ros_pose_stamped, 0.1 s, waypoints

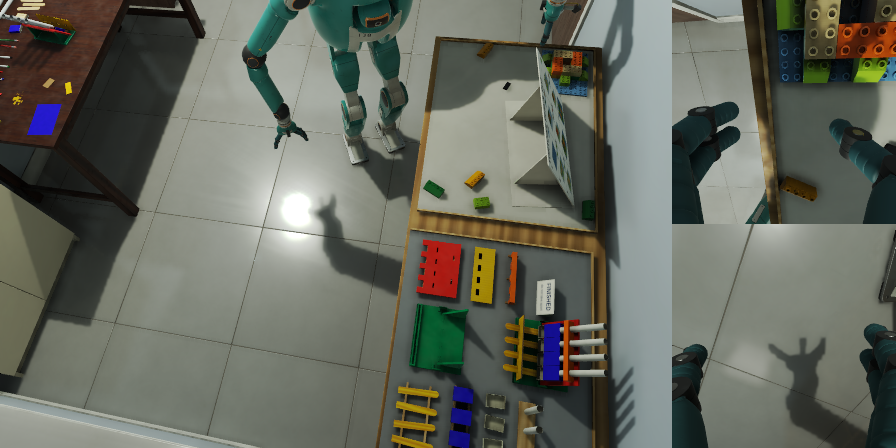R 72 -418 340, 0 -1 -100, 1 100 -1, 126, tips 0 -75 146, 12 74 147, -12 74 147. L 356 554 896, -5 6 -100, 82 -57 -8, 76, tips 0 48 146, 12 -45 146, -12 -46 147. Base. Camera 1446 -428 2304, -41 4 -91, 31 95 -10
right_pose: {position: {x: 0.0724, y: -0.4182, z: 0.3399}, orientation: {x: 0.003, y: 1.000, z: -0.003, w: 0.001}}
right_gripper: {position: 0.1261}
right_thumb: {thumb_x: 0.0000, thumb_y: -0.0749, thumb_z: 0.1456}
right_index: {index_x: 0.0115, index_y: 0.0737, index_z: 0.1467}
right_middle: {middle_x: -0.0115, middle_y: 0.0737, middle_z: 0.1467}
left_pose: {position: {x: 0.3564, y: 0.5541, z: 0.8965}, orientation: {x: -0.885, y: -0.464, z: 0.011, w: 0.038}}
left_gripper: {position: 0.0758}
left_thumb: {thumb_x: 0.0000, thumb_y: 0.0476, thumb_z: 0.1457}
left_index: {index_x: 0.0115, index_y: -0.0451, index_z: 0.1464}
left_middle: {middle_x: -0.0115, middle_y: -0.0456, middle_z: 0.1469}
base: {forward: 0.0000, left: 0.0000, turn_left: 0.000}

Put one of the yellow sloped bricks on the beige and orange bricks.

right_pose: {position: {x: 0.0719, y: -0.4175, z: 0.3399}, orientation: {x: 0.000, y: 1.000, z: 0.000, w: 0.000}}
right_index: {index_x: 0.0115, index_y: 0.0736, index_z: 0.1468}
right_middle: {middle_x: -0.0115, middle_y: 0.0736, middle_z: 0.1468}
left_pose: {position: {x: 0.3180, y: 0.4775, z: 0.8858}, orientation: {x: -0.895, y: -0.444, z: 0.012, w: 0.035}}
left_gripper: {position: 0.0759}
left_thumb: {thumb_x: 0.0000, thumb_y: 0.0474, thumb_z: 0.1454}
left_index: {index_x: 0.0115, index_y: -0.0454, index_z: 0.1464}
left_middle: {middle_x: -0.0115, middle_y: -0.0457, middle_z: 0.1469}
base: {forward: 0.0007, left: 0.0001, turn_left: 0.000}
